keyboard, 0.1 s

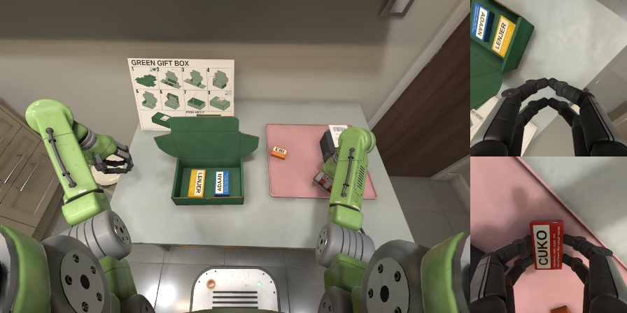R 347 745 368, 0 100 0, -74 0 -67, 43, tips 18 -31 146, 18 28 146, -18 28 146, -18 -30 146. L -363 608 354, 22 97 8, -84 23 -49, 0, tips 19 6 146, 18 -7 146, -18 -7 146, -18 6 146. Base. Head 0 57. Camera 767, 0 84 54, 100 0 0

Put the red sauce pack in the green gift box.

R> r19 x15
